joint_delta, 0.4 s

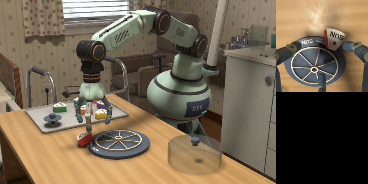R joints 70 58 46 10 70 143, 216 -649 93, 1 -3 -100, -81 58 -3, 92, tips 0 -54 147, 47 27 146, -47 27 147. Torso joints 192. Base. Camera 1269 -1108 556, -81 50 -30, 52 85 0

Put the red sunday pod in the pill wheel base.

R519513494504486583501t500500500i500500500m500500500 B500500500
